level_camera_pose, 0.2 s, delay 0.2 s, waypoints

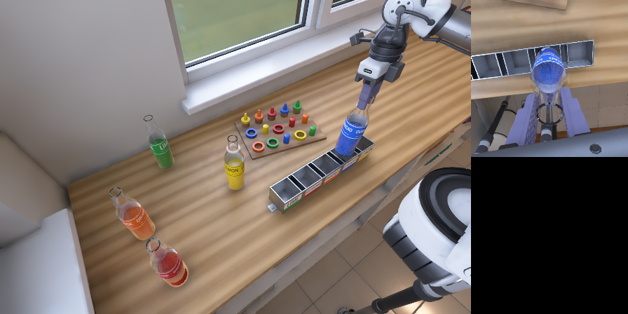R 326 397 518, 3 100 -4, 77 0 64, 28. Base. Camera 661, -3 76 65, 100 4 0
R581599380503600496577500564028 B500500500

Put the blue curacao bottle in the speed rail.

R582604379503600495577501563000
